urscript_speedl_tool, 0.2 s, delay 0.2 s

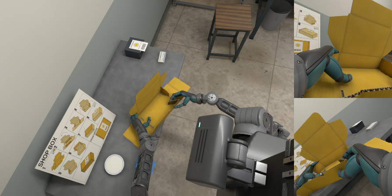R 72 1129 519, -83 32 -46, -50 -2 87, 33, tips 15 24 124, 21 73 125, 4 72 125, -12 70 122. L -112 1151 455, 22 57 79, 78 38 -49, 65, tips 23 -13 124, 20 -98 124, 4 -89 125, -13 -88 122. Base. Camera 1973, -7 89 45, 100 8 0

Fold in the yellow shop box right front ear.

speedl(in_tool([-0.001, -0.008, 0.002, 0.23, 0.00, -0.01]), a=5) # right
rq_move(216) # right
set_thumb([0.004, 0.021, -0.004]) # right
set_index([0.000, -0.013, -0.003]) # right
set_middle([0.000, -0.006, -0.001]) # right
set_ring([0.000, -0.011, 0.000]) # right
speedl(in_tool([0.000, 0.000, 0.000, 0.00, 0.00, 0.00]), a=5) # left
rq_move(69) # left
set_thumb([0.000, 0.000, 0.000]) # left
set_index([0.000, 0.000, 0.000]) # left
set_middle([0.000, 0.000, 0.000]) # left
set_ring([0.000, 0.000, 0.000]) # left
set_base([0.000, 0.000, 0.00])
